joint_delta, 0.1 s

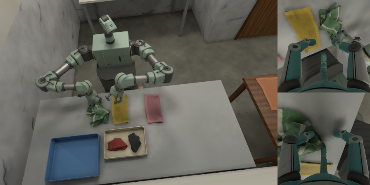R joints 94 50 -103 140 -126 98 88, 331 -206 821, 0 0 -100, -88 47 0, 59, tips 0 -37 146, 33 19 146, -32 19 146. L joints 103 26 -80 108 -98 91 -12, 429 -13 1019, 0 -42 -91, 35 -85 39, 49, tips 0 33 147, 28 -16 147, -28 -16 147. Torso joints 264. Base. Camera 953 177 2029, -48 -1 -88, 9 99 -5

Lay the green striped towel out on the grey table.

R491497495494492495501501t500499500i500500500m499500500 L500500499498500500498501t500500500i500500500m500500500 B500500500
